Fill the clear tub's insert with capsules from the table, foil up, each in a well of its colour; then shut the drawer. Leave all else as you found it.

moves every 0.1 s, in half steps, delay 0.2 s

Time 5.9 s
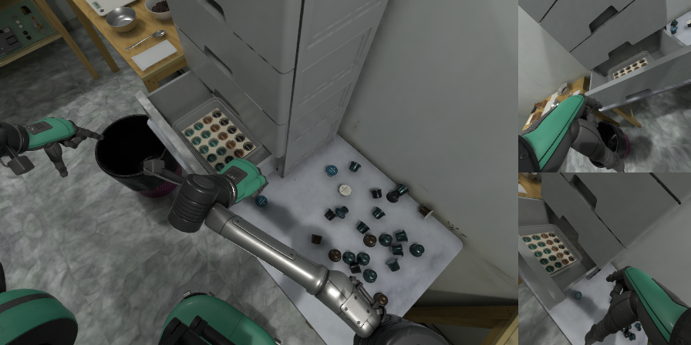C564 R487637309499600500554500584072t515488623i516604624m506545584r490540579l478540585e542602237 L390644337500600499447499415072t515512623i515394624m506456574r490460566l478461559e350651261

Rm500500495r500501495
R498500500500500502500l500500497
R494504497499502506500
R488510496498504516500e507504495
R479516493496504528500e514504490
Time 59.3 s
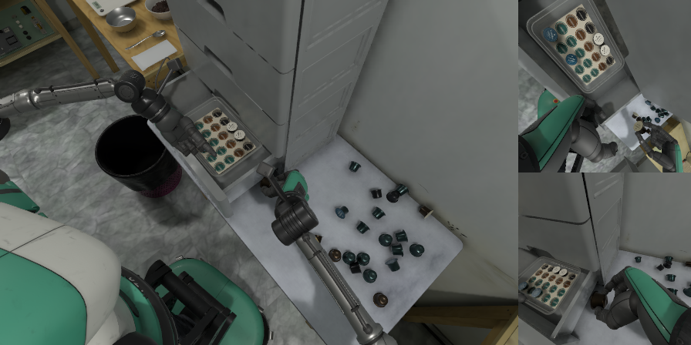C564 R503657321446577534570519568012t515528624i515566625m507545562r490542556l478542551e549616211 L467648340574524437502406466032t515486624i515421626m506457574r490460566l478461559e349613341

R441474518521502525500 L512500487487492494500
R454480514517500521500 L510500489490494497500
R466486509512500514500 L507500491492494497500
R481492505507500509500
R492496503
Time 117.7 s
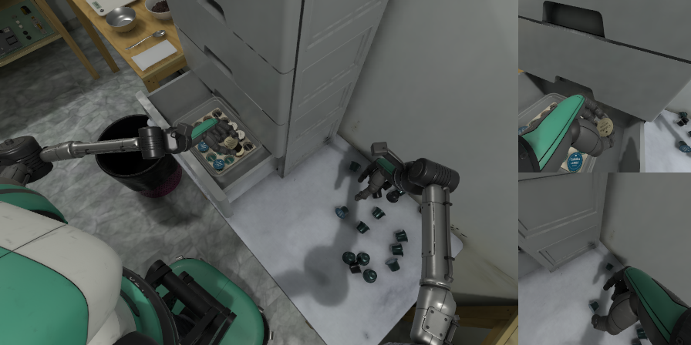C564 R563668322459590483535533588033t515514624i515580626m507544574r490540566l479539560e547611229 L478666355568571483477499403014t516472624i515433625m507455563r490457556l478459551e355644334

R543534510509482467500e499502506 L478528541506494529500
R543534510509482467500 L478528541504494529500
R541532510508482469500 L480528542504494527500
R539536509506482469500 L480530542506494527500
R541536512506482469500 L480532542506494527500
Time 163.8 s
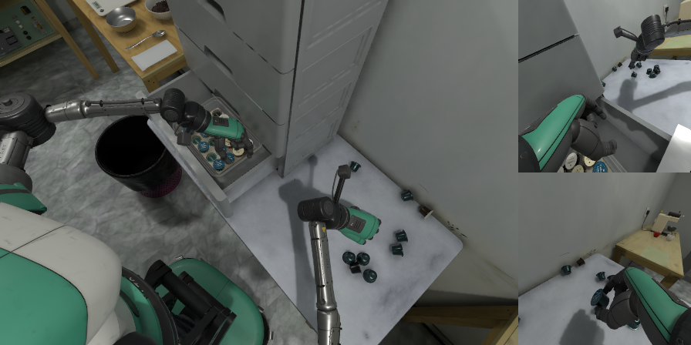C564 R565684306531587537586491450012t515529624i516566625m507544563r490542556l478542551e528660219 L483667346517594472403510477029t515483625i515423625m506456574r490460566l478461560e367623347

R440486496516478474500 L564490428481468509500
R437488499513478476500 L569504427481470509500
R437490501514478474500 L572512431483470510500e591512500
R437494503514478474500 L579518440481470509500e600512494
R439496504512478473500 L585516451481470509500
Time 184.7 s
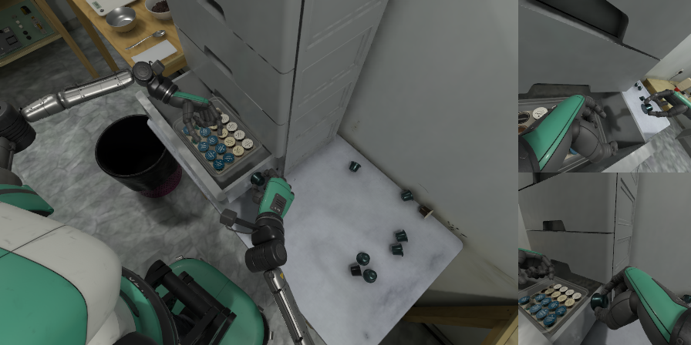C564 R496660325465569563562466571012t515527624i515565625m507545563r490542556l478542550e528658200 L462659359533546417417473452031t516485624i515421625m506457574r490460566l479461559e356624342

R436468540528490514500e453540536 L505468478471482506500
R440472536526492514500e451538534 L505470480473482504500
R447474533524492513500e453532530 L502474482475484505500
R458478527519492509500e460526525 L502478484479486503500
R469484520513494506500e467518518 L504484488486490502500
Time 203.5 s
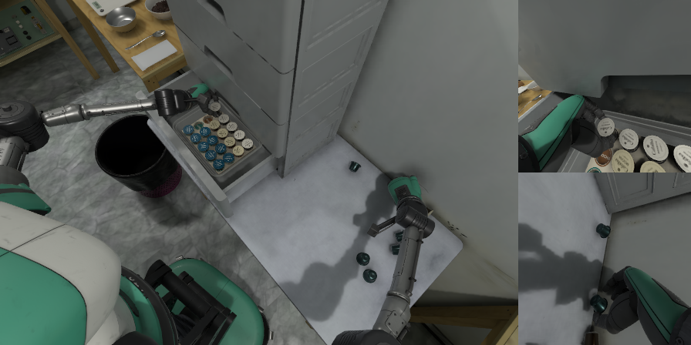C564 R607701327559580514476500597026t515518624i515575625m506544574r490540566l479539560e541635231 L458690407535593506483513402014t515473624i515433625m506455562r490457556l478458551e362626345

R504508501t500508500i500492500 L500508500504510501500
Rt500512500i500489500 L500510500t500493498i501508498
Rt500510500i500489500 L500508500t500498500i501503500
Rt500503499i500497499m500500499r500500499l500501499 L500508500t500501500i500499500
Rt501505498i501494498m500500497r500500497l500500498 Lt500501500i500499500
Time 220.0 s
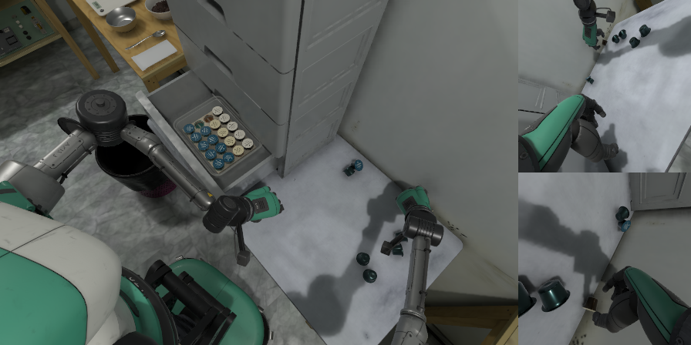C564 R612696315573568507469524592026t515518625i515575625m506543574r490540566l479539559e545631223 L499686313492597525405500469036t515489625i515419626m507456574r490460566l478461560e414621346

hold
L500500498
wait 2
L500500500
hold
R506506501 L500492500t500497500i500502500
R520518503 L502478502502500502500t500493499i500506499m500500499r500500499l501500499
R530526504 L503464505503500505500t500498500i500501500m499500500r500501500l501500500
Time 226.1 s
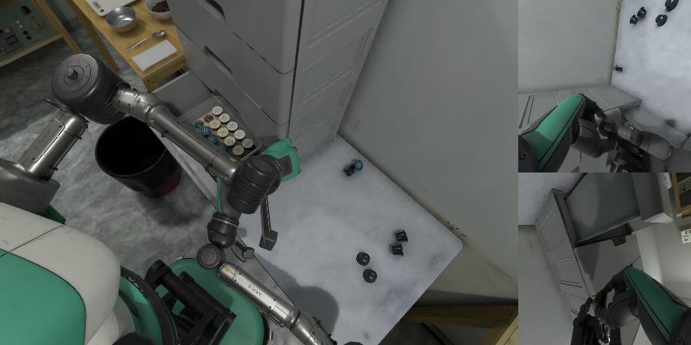C564 R500637324572456554461538584012t515528624i515566625m506544566r490542559l479540553e536648223 L502635323462577551409479464016t515475625i515431626m506457574r490460566l479461560e428590337

Rt500499500i500501500l500500499 Lt501490497i501509497
Rt500499500l500500499 Lm500500497r500500497l501499497
Rt500499500i500502500 Lt501490498i501511498m500500497r500500497
Rt501498500i500503500 Lm500500497r500500497l500500498
Rt501495500i500506500m500500501r500500501l501500501 Lm500500497r500500497l500500498
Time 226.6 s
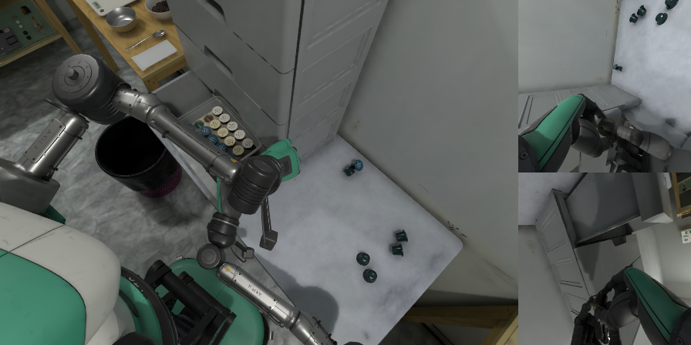C564 R500637324572456554461538584015t515526624i515567625m506544566r490542559l478540553e536648223 L502635323462577551409478464013t515472624i515433625m506456571r490460563l479461557e428590337

Rt500491500i500509500m500499503r500498503l501499504 Lm500500497r500500497l500500498
Rm500500506r500498503
Rr500498503l500500503 Lm500500497r500499498l500499498
Rm500500504r500500502l500500502
Rm500500502r500500502l500500502
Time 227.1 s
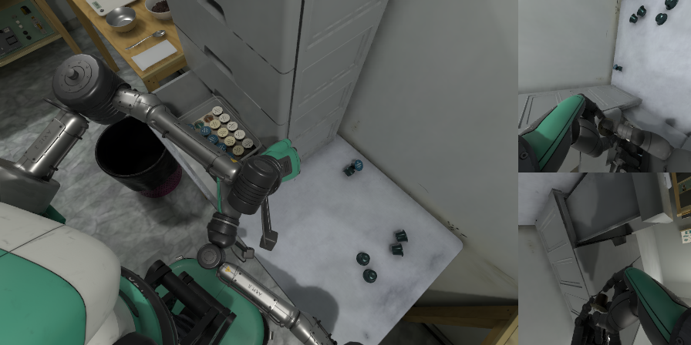C564 R500637324572456554461538584027t515518624i515576625m506543570r490540561l479539556e536648223 L502635323462577551409478464013t515473624i515433625m507456566r490460559l479460553e428590337

Rr500500502 Lm500499498r499499499l500499499
Rr500500502l500500501
Rl500500501
Rr500501501 Li502510497r500498499
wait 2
R498500498
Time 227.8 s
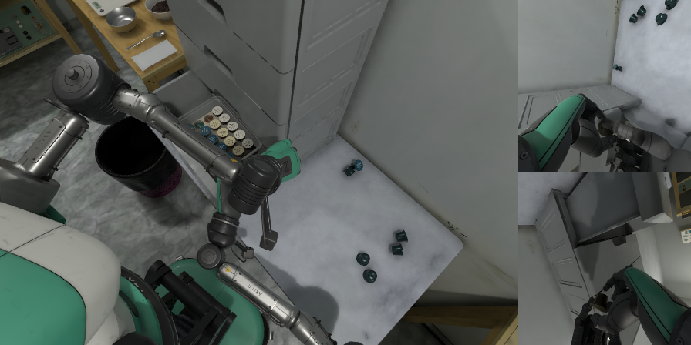C564 R500637324572456554461538584030t515516624i515578625m506543574r490540565l478539559e536648223 L502635323462577551409478464014t515473624i515434625m507455563r490458556l478458551e428590337

R495502495
R487506490
R478512485
R474514480
R478512483 L503494496
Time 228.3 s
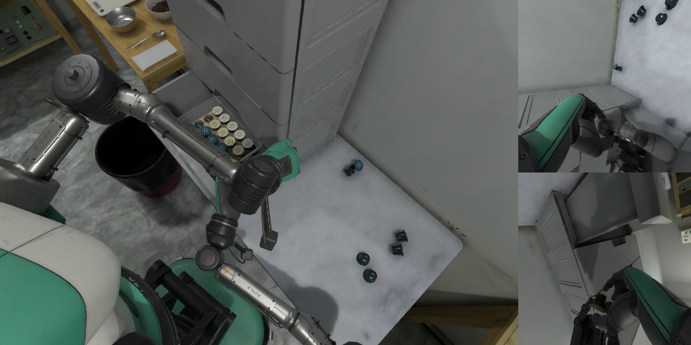C564 R499638323572456554461538584030t515516624i515578625m506543574r490540566l478539559e536648223 L502635323462577551409478464013t515473624i516434625m507455563r490457556l478458551e428590337

R484510488 L505486493
R489506492 L510478485
R497504495500500502500t500502500i500498500 L510474483e510476485
R512510504498502512500t500504500i500497500 L498490502499496496500e492486501
R529518510495504522500t500502500i500499500 L480512526495488489500e471506522
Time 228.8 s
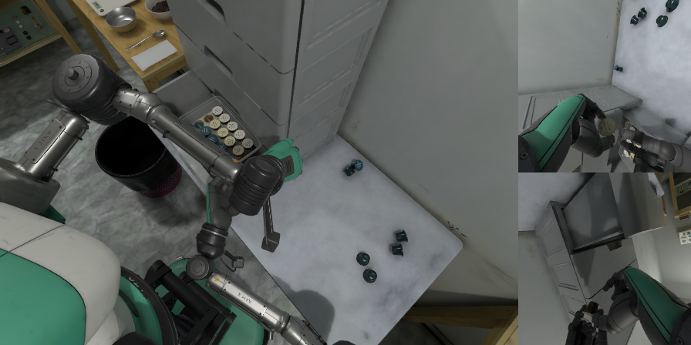C564 R494641319572456554461538584030t515516624i515578625m506543574r490540566l478539559e534652223 L503632322461577551409478464013t515473624i516434625m507455563r490457556l478458551e429589336

R538524517494504529500t500503500i500497500 L467528546492484485500e453518536
R544526520493504535500t500499500i499500500 L462532553492482483500
R546526520493504537500t500499500 L460534555493482481500
R548528519493504537500t500499500i500501500e514486488 L458536553493482481500
R548528519493502537500 L458534553493480481500
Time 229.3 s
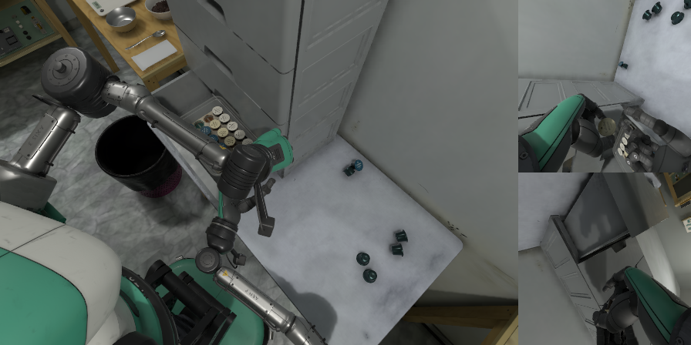C564 R502647322581475553455532584025t515519624i515574625m506543574r490540566l478539559e534651221 L498636328465583544412486455013t515473624i516434625m507455563r490457556l478458551e421590341

R548528521493502539500 L460536555490480483500
R550528521493504537500 L458536555490480483500
R550528521493504537500 L458536555493482481500e429522516
R550528519493504537500 L458536553493482481500
R550526519493504537500 L458534553493480481500
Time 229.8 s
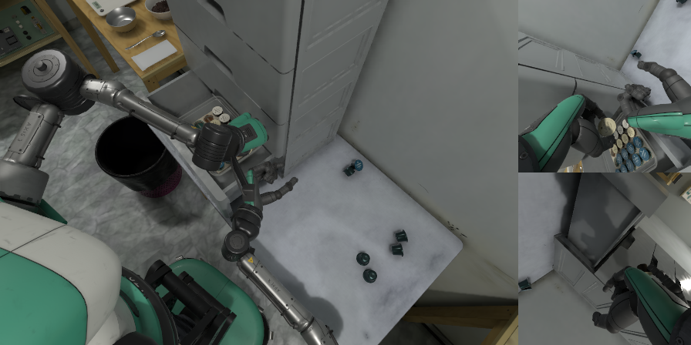C564 R515656327586508551449520584026t515518624i515575625m506543574r490540566l478539559e537648217 L487646343473591531420497441013t515473624i516434625m507455563r490457556l478458551e403599349

R550528519493504537500 L458536555492480483500
R550528521493504537500 L460536555492482483500
R552528521493504537500 L458536555493482481500
R552528519493504537500 L458536553493480481500
R552530519493504537500 L458538553491480481500
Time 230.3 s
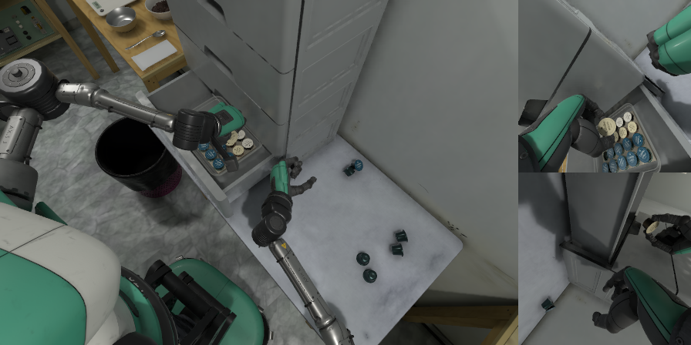C564 R528665332580540545448508585026t515518624i515575625m506543574r490540566l478539559e540644215 L477656357485597521431505427013t515473624i516434625m507455563r490457556l478458551e384606352

R552532519493504537500 L460538555491482481500e441514488
R552530521493502537500 L460536555493482481500
R552530519493502537500 L460536555493480481500
R554530520495504538500 L460538555493480481500
R554532520493504537500 L460540555493480481500
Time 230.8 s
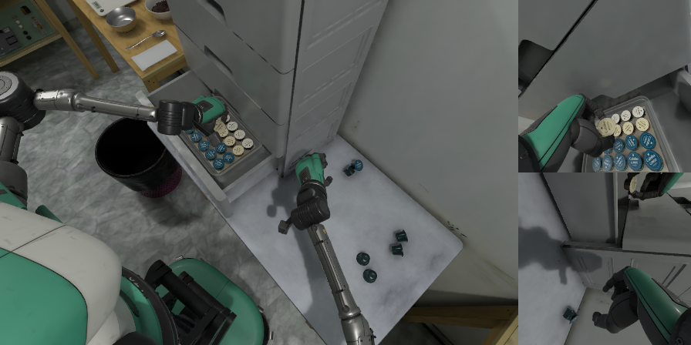C564 R542674337562568539451495587026t515518624i515575625m506543574r490540566l478539559e542640216 L466666371500599512447510416013t515473624i516434625m507455563r490457556l478458551e368611349

R554532520493504537500 L462540555493482481500
R554530522493504537500 L464540558493482481500
R554532522493504537500 L468540558491482481500
R554530520495506538500 L470540556492482483500
R550530519495506536500 L475538549494482485500e496504497
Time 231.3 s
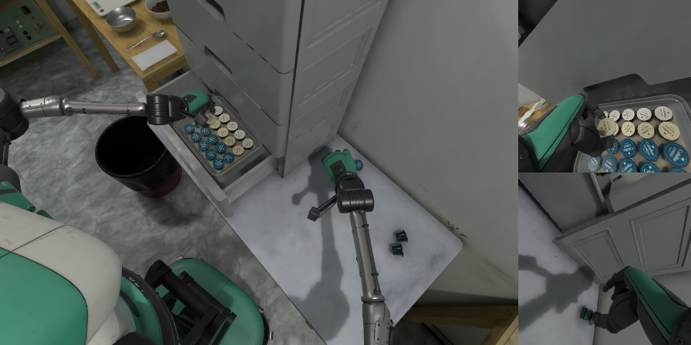C564 R556684342537587532458485589026t515518624i515575625m506543574r490540566l478539559e543637223 L456677386515599506464511407013t515473624i516434625m507455563r490457556l478458551e357615345

R544528516494504531500 L480534542494486487500
R537522513495502524500 L487526535495490489500
R527516510498502518500 L491524525497492492500
R514510504499502510500 L494512513499494494500
R506504501 L497504504
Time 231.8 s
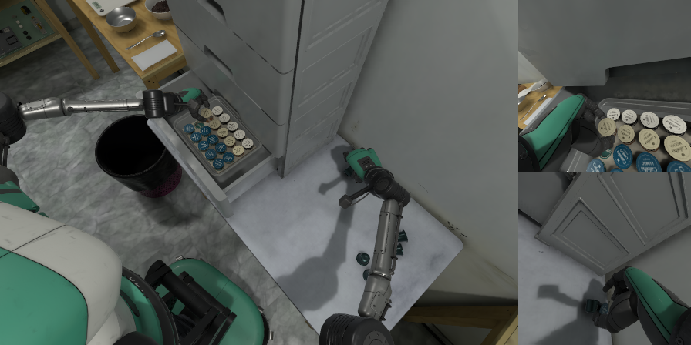C564 R567692347510596527467477592026t515518624i515575625m506543574r490540566l478539559e537638239 L451687399528596502479508403013t515473624i516434625m507455563r490457556l478458551e356617344

R502498500500500500500
hold
hold
hold
R501518504 L504508503501502504500
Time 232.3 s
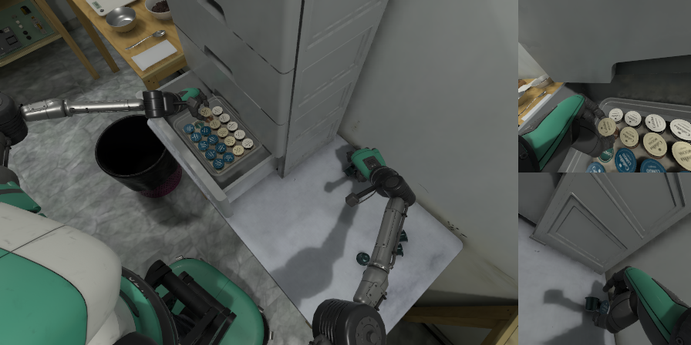C564 R569693348505596527468476592026t515518624i515575625m506543574r490540566l478539559e535638243 L450689401530595502481508402013t515473624i516434625m507455563r490457556l478458551e356618344

R503534508 L508516503503504506500
R503540510 L508516503
R503534510500498500500 L504512503502500502500
R501526508 L500510502
R499518506t500503500i500498500 L500510500t501492498i501507498
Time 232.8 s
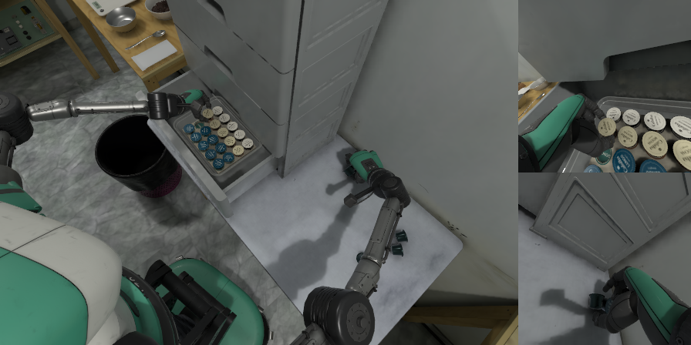C564 R570700349505596527468476592026t515518624i515575625m506543574r490540566l478539559e532639248 L452692401527596503479509403013t515473624i516434625m507455563r490457556l478458551e358619345

R500508502t500508500i500492500 L500510500t500497500i500502500
Rt500512500i500489500 L500508500t500501500i500499500
Rt500508500 L500504500t500501500i500499500
Rt500504499i500496499 Lt500502500i500499500
R500500500t500507498i501492498m500500497r500500497l501500498 Lt500502500i500498500
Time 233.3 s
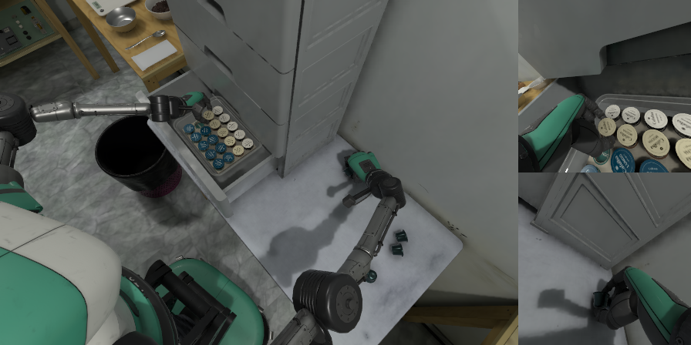C564 R569703350505596527467476592013t515527625i515567626m506543574r490540566l478539559e527637255 L451694402527596503480509403016t515474624i515432625m507455563r490457556l478458551e359620345

R500498500t501510497i502490497 Lt500506500i500494500m500500502r500501501l500501501
R498490498m500500497r500500497l501500497 L498498500t500506500i500494500m500501506r500500503l500500503
R495482493t501510497i501489497m500500497r500500497 L498494498t500505500i500495500r500501504l500501503
R487468488m500500497r500500497l500500498 L500488498m500500506r500502507l501503504
R482456485500498502500m500500497r500500497l500500498e539502439 L500482498m500500506l501502504
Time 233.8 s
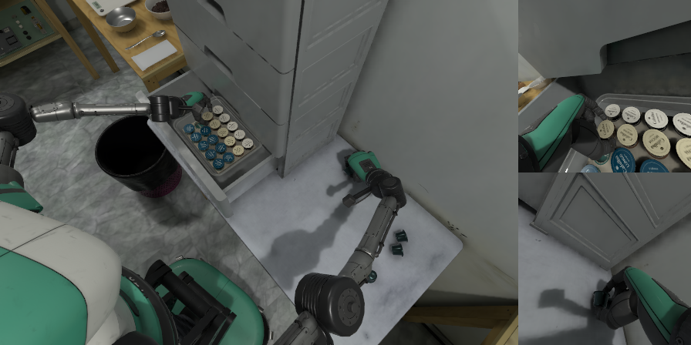C564 R569702350505596527468476592011t515528624i516566625m506544570r490540562l479539557e528637254 L451694402527596503480509403024t515480624i515426625m507456567r490458558l478459553e359620345

R476460481497496508500t500510498m500500497r500500497l500501498e530494456 L500478500r500501505l500500502
R472468480496492514500e518492474 L501474496502502500500r500500502l500500502
R469468478496490518500m500500497r500501498l500501498 L509470475506510497500
R465466475493488521500 L519466448511520493500r500500501l501500502
R463462473493486523500 L528460429517528492500m500500501
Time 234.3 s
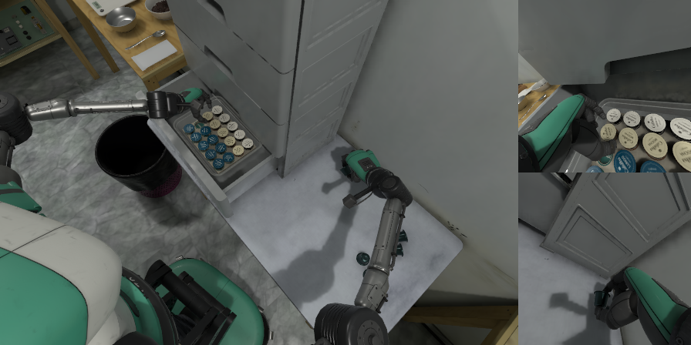C564 R563692346498597525465476591011t515528624i515566625m507544566r490540558l479540554e536638241 L452689401527596504478510403027t515482624i515424625m507456574r490460565l478461558e358619345

R461460472493486523500m500501499r499501499l500501498 L533456422519530491500
R461462472493486523500 L535458420520532489500
R461464474493486523500 L537458422520532489500
R461464474493486523500m500501499r500502499 L537460424520532489500e487496492
R461462472492486525500 L539460425520532489500e494492497
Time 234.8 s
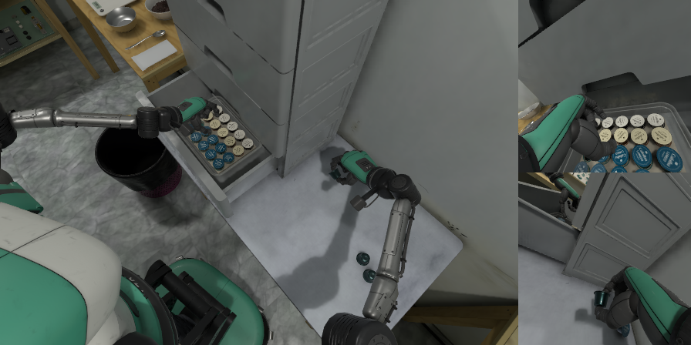C564 R552683338476595517460474588012t515528624i515566625m507545563r490541557l478542551e539637237 L460678382537592512456528415027t515482624i515424625m507456574r490460566l479461559e351618341

R461462472491484525500 L539460425520532489500e494498497
R461464474491484523500 L539462425519532491500t500503500i500497500e498506498
R459464474493486523500 L536462426519532491500t500504500e500504500
R459466472493486523500 L536462426520532489500e506502503
R461466472493486523500 L538462427520532489500
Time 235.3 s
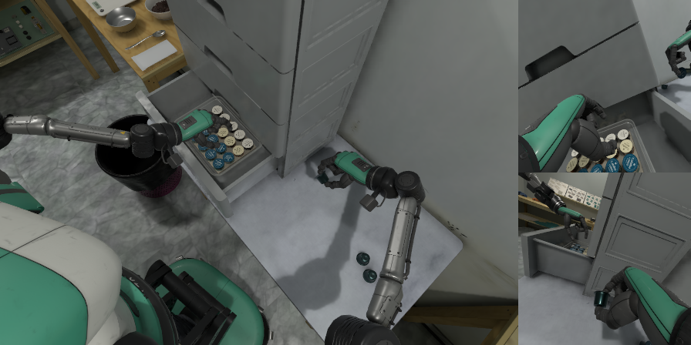C564 R541672331454589506454471584012t515528624i515566625m507545562r490543556l478542551e540636236 L471667362549586516437547438029t515483624i515423625m507456574r490460566l479461559e349617340

R461464474493486523500 L538462427520532489500
R459466474491486523500 L538464427520532489500
R459466474491486523500 L538462427520532489500
R459466474493486523500 L540462429520532489500
R459466474493486523500e501502494 L540464427520532489500
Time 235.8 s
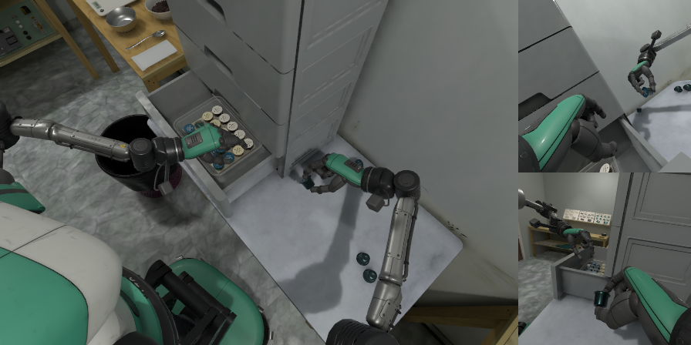C564 R530664324438579495451466580012t515528624i515566625m507545562r490543556l478542551e540637234 L481658344561578515429562466032t515486624i515421625m507456574r490460566l479461559e352619341

R461466474493486523500 L542466427520532489500
R463468475493488521500 L542466429520532489500e544504518
R467472479493490519500 L543472435519530491500e548502519
R472476482494490515500 L542476441517526492500e550504517
R478480485496492514500 L535482452513522492500e543504512
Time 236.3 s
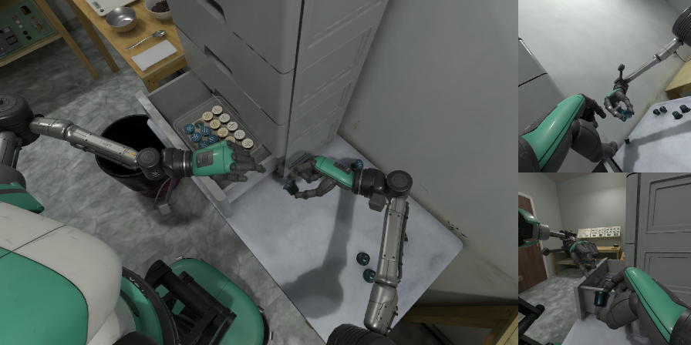C564 R518654316424562481448461576012t515528624i515566625m507545562r490543556l478542551e540638232 L494647323573568508432573503032t515486624i515421625m507456574r490460566l479461559e361621345

R481486489497494510500 L527488467509516493500e533504509
R489492494497496506500 L515492480505510497500e520504505
R494498497 L505496493
R498500500500500502500
hold
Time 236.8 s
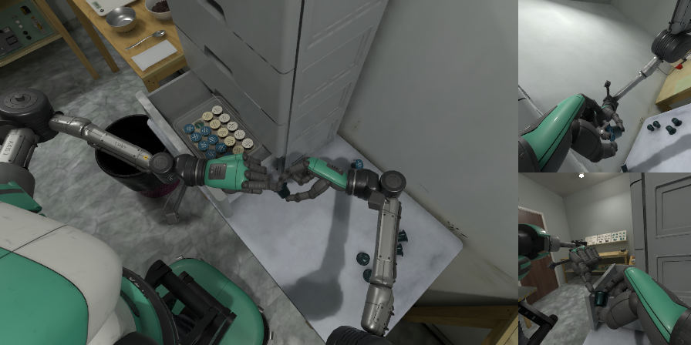C564 R513650313420555475448458574012t515528624i515566625m507545562r490543556l478542551e539640231 L501643313577564503437575520032t515486624i515421625m507456574r490460566l479461559e371622349

L500500500
hold
L502502500t501497500i500502500
L514512504498500500500t500495500i500504500m500500499r500500499
L527522506494502497500t500498500i500502500m499500500r500500499
L531522506495502495500t500497500i500503500
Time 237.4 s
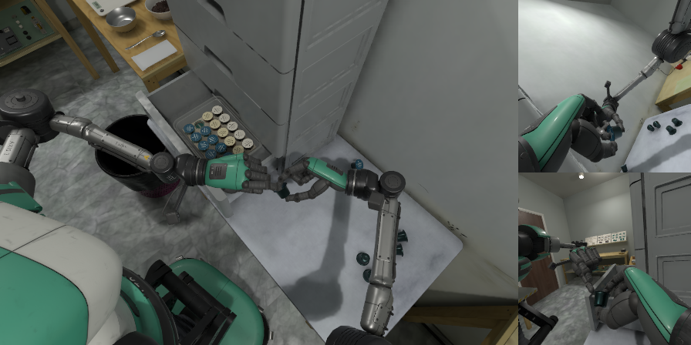C564 R513650313420554475448458574012t515528624i515566625m507545562r490543556l478542551e539640231 L502644313577564503437575519030t515484624i515422625m507456574r490460566l479461559e371622349

L527518508494502497500r500500501
R500498498 L518512504496502497500t500493500i500507500
L510508501t500489500i500511500
Lt500489500i500511500
Rt499508498i501492498 Lt500498499i500503499m501500500r500500499
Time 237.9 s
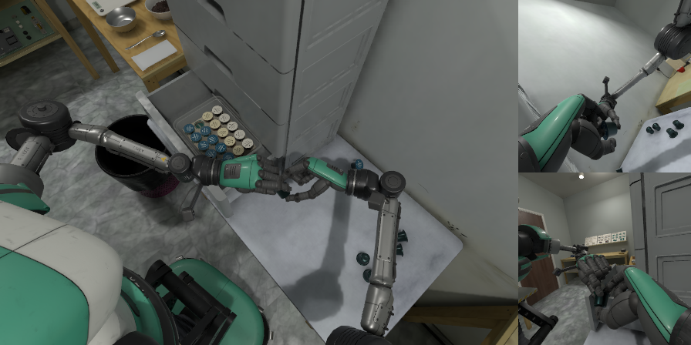C564 R513649313420554475448458574012t515528624i515566625m507545562r490543556l478542551e539640231 L508649314578562499439577517020t515478624i515429625m506456574r490460566l479461559e376630347

Rt500503499i500497499 Lt500496498i501506498m501500497r500500497l500500498
Rt501499500i500501500 Lt500493497i501508497
Ri500501500 Lm500500497r500500497l501500497
Rt500498500i500501500 Lt501492498i501509498m500500497r500500497
Rt500497500i500502500 Lm500500497r500500497l501499498
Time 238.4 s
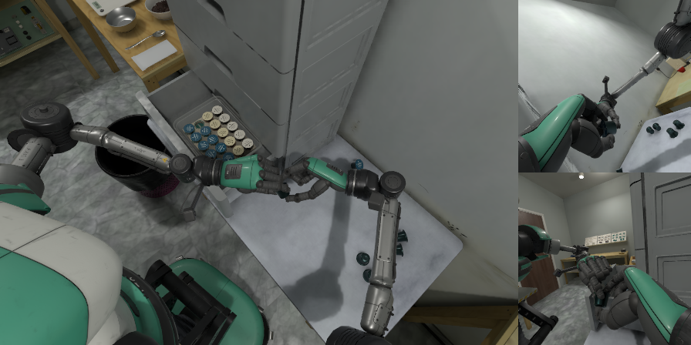C564 R513649313420554475448458574014t515527624i515568625m507545562r490543556l478542551e539640231 L509649315578562499439577517013t515473623i516433625m507456572r490460564l479461557e377631347

Rt500493500i500505500m500499502r500499501l500499501 Lm500500497r500500497l500500498
Rt500490500i500509500m500499505r500500503 Lt501491499m500500497r500500497l500500498
Rm500499506r500498506l500499504 Li501509498m500500497l500500498
Rm500500506r500499503l501499503 Lt501490498m500500497r500499497l500499498
Rm500500506r500497504l501499506
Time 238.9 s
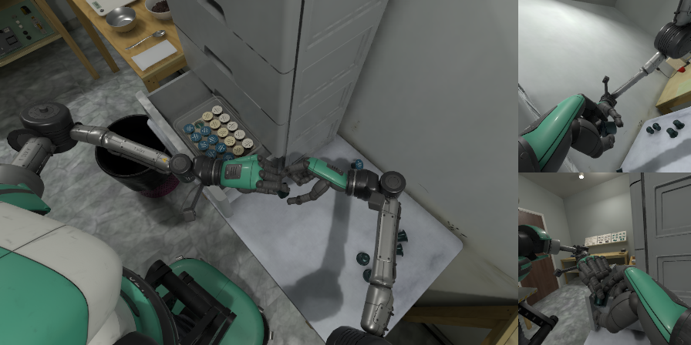C564 R513649313420554475448458574026t515519624i515575625m507544566r490543558l478541552e539640231 L509649315578562499439577517013t515473624i516434625m507456567r490460559l479460554e377631347

Rm500499505r500498504 Li501510498m500499498l500499498
Rl500499504 Lm500499498r499499499
Rr500500502l500500502
hold
Rr500501501 Lt500491498i501511497r500498499l500499500
hold
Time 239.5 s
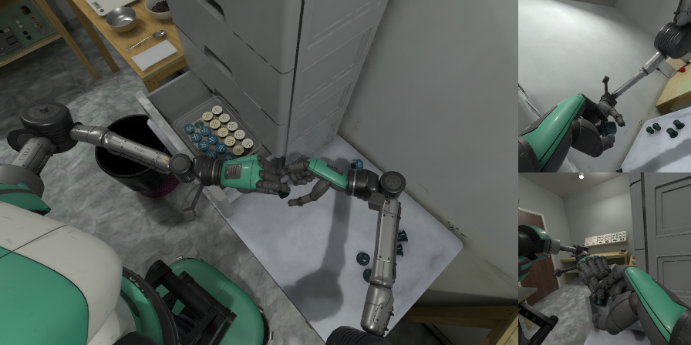C564 R513649313420554475448458574030t515516624i515578625m507543574r490539565l478539559e539640231 L509649315578562499439577517013t515472624i515433625m507455563r490459557l478459551e377631347

hold
hold
R506496503
R514490504
R523484507
R527480510
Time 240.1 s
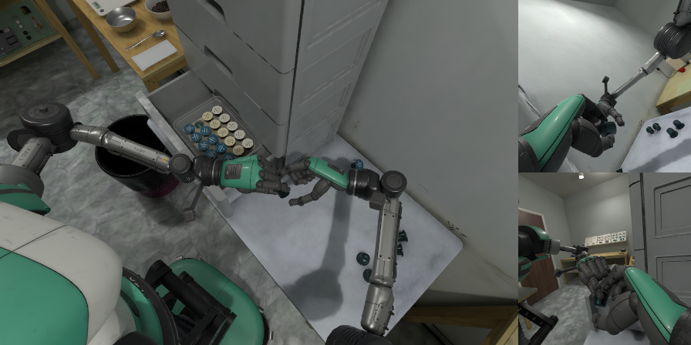C564 R514649314420554475448458574030t515516624i515578625m507543574r490540566l478539560e539640231 L509649315578562499439577517013t515473624i515434625m507455563r490457556l478458551e377631347

R523482509 L494494501
R517486506 L488490500
R512490504 L478482499
R508496503500500498500t500502500i500498500 L469480502500498502500
R509506507502504488500t500504500i501496500 L468490514497490506500
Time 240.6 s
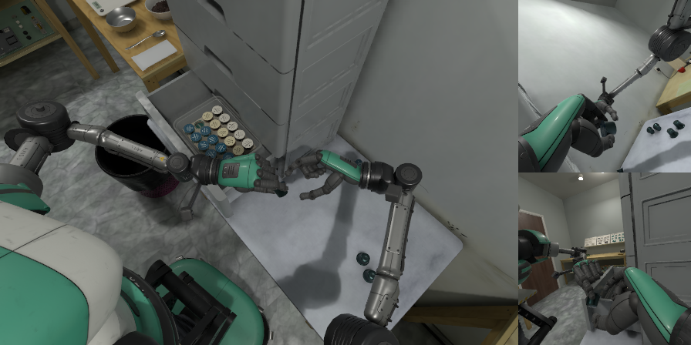C564 R520645316420554475448458574030t515516624i515578625m507543574r490540566l478539560e539636236 L507648315578562499439577517013t515473624i515434625m507455563r490457556l478458551e376630347

R516516512503510478500t500502500i500498500 L470506528496482512500
R522522517506514473500t500503500i500497500 L468518540496474516500
R525526522506516469500t500500501i500501500 L465522546496470518500
R525528522507518467500i500501500 L463522547495468520500e478464499
R525526522507518467500t500499500 L463522547495468520500e482466500
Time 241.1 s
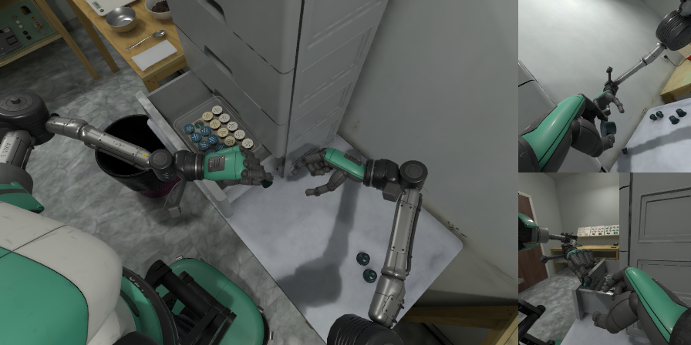C564 R524649319428567482447464577024t515519624i515574625m507543574r490540566l478539560e540634236 L498649322572569508431572505013t515473624i515434625m507455563r490457556l478458551e368623348

R525528522507516467500 L463520545495468520500
R525530524507516467500 L463522547495468522500
R523528523507518467500 L465522548497470522500
R523528523507518467500 L465522550497470520500
R523530521507516467500e508490483 L463522547495468520500
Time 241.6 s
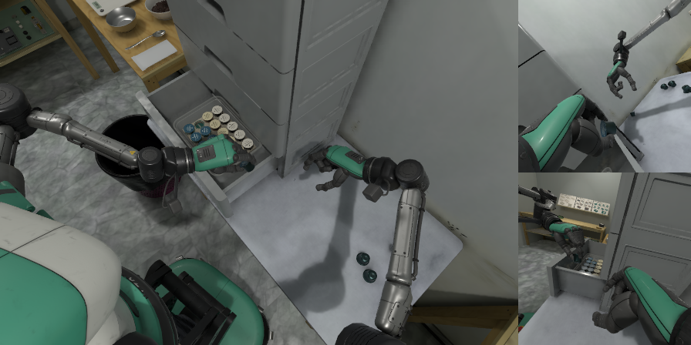C564 R531657325448585494450475583026t515518624i515576625m507543574r490540566l478539560e542632232 L489654334556580522422560482013t515473624i515434625m507455563r490457556l478458551e363616347

R523528523507516467500 L463522547495468520500
R523528523507518467500 L465522550495468520500
R523530523507518467500 L467522550495468520500
R523532523507518467500 L467522550497468520500e511490506
R523532523507516467500 L465524550497468520500e513490506
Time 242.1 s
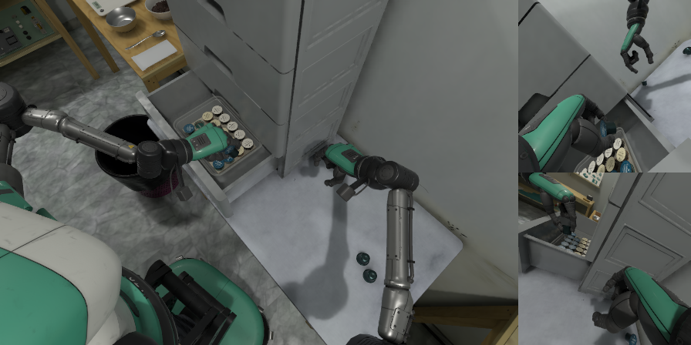C564 R540666332479598506459486590026t515518624i515576625m507543574r490540566l478539560e544630229 L477662349530590532422543455013t515473624i515434625m507455563r490457556l478458551e361614347

R521532523505516466500 L465524550495468520500e515494506
R521532523505518466500 L465526550495468520500e517498506
R523532525507518467500 L467522552495468520500
R523532525507516467500 L467522552495468520500
R521534523507516467500 L465526552495468520500
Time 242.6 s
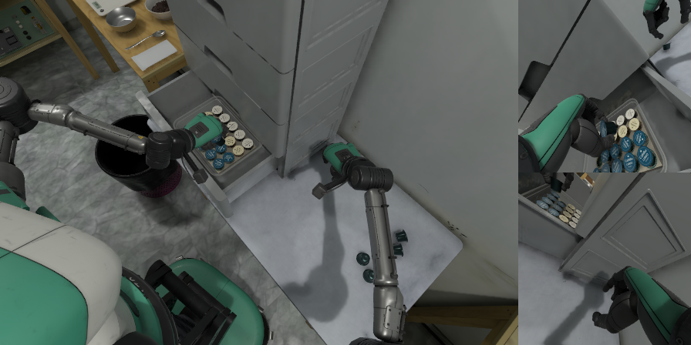C564 R547675339511599511471493595026t515518624i515576625m507543574r490540566l478539560e544630228 L466669362504594533432527431013t515473624i515434625m507455563r490457556l478458551e365613348

R523534525507516467500 L465526552497468520500
R523534525507516467500 L467526552497470520500
R523536525507518467500 L469526552495470520500
R523536525507518467500 L466528554495468520500e533502507
R523538525505518464500 L466530554495468520500e535500507
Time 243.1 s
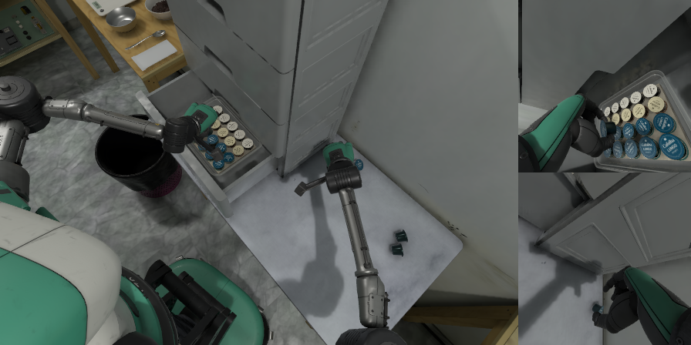C564 R555684346542590512483495598026t515518624i515576625m507543574r490540566l478539560e542632232 L456676376479594526452513414013t515473624i515434625m507455563r490457556l478458551e370614349

R523536525507518465500 L468530554495470520500
R523538525507516467500 L473532553496470518500
R523534525504516468500 L478530545498474516500
R521532521504516470500 L483526536498478514500
R516524516505512476500 L486520528499484510500
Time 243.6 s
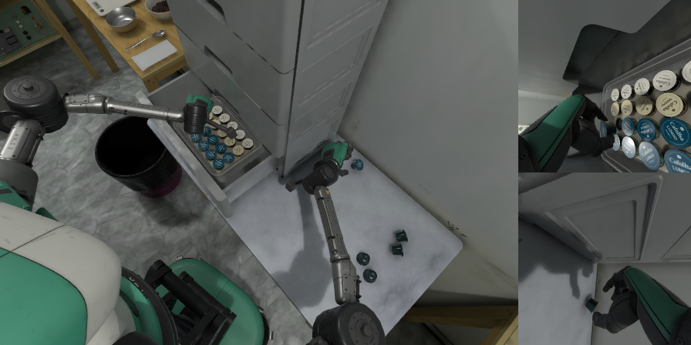C564 R562692352566575508495493600026t515518624i515576625m507543574r490540566l478539560e535640241 L448683389459590514475503403013t515473624i515434625m507455563r490457556l478458551e379615351

R511520512504508482500 L489516523499488508500
R507510505501506490500 L496508512
L499502504500498502500
L500500500
R500500500
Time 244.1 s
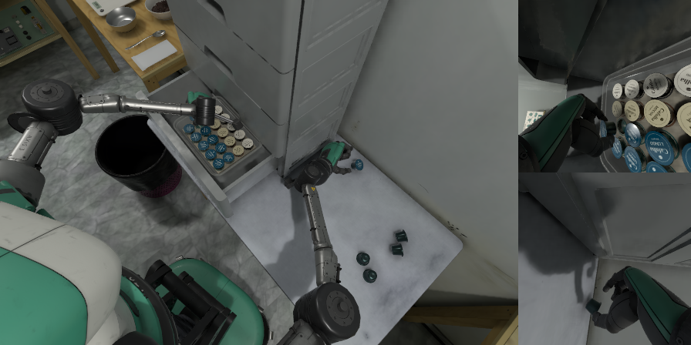C564 R566698356579561503504491600026t515518624i515576625m507543574r490540566l478539560e527645249 L444688396449586506488500401013t515473624i515434625m507455563r490457556l478458551e386618351

hold
hold
R514510500500500498500 L500506500499500494500
R530522500 L500514500496500487500t499490497
R534528501 L500514500493498489500
